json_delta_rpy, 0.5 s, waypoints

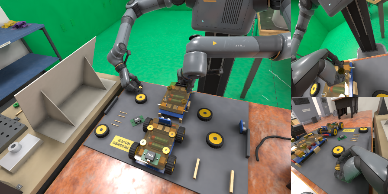R 479 -278 24, -31 63 -71, 94 31 -14, 7, tips 15 30 123, 25 63 125, 6 44 69, -13 41 61. L 455 -19 103, -4 -2 -100, 80 60 -4, 9, tips 16 -27 123, 25 -61 125, 6 -45 63, -14 -42 56. Camera 992 161 595, -56 -45 -69, -53 84 -12

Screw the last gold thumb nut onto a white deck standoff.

{"right": {"position": {"x": -1.2, "y": -0.7, "z": 13.7}, "rotation": {"roll": -8.6, "pitch": -4.5, "yaw": 0.5}, "grip": 0.00, "thumb": {"thumb_x": 2.7, "thumb_y": 12.4, "thumb_z": -2.9}, "index": {"index_x": -1.0, "index_y": -12.5, "index_z": -4.0}, "middle": {"middle_x": 0.0, "middle_y": 0.0, "middle_z": -4.1}, "ring": {"ring_x": 0.0, "ring_y": 1.1, "ring_z": -3.7}}, "left": {"position": {"x": 0.0, "y": 0.1, "z": 0.1}, "grip": 0.00, "thumb": {"thumb_x": 2.9, "thumb_y": -13.3, "thumb_z": -3.2}, "index": {"index_x": -1.0, "index_y": 13.0, "index_z": -4.2}, "middle": {"middle_x": 0.0, "middle_y": -0.1, "middle_z": 0.0}, "ring": {"ring_x": 0.2, "ring_y": 0.7, "ring_z": 0.5}}}
